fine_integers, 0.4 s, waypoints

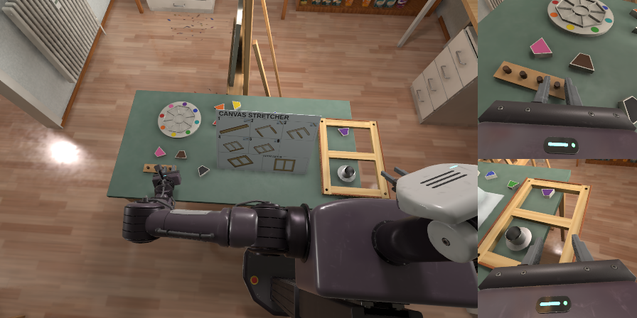R 398 -327 118, 74 27 -61, 34 -94 0, 52. L 384 630 32, 76 19 -62, 25 -97 0, 26. Base. Camera -7 284 1089, 40 3 -92, 7 -100 0
39786,-32710,11780,-26499,-4700,-12954,5244,38431,63019,3225,-27132,-3379,-13100,2577,0,0,0

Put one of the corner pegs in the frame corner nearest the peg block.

39797,-32702,11780,-26491,-4693,-12954,5245,38441,63041,3218,-27134,-3380,-13094,207,-9,-10,-2
